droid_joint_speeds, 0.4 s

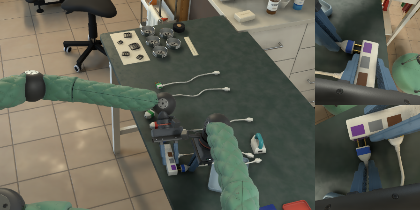R joints 92 62 -106 98 107 -80 77, 730 -405 15, -24 22 -95, 71 71 -2, 6. L joints 69 3 -80 73 113 -74 107, 700 -332 22, -53 -53 -66, -71 70 0, 34. Torso joints 682. Camera -147 -793 1210, 61 39 -69, 57 -82 5

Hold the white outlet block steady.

[-0.01, 0.01, 0.01, 0.06, 0.02, 0.00, 0.05, 1.00, 0.00, 0.01, 0.00, 0.02, -0.04, 0.07, 0.04, 0.79, 0.000]
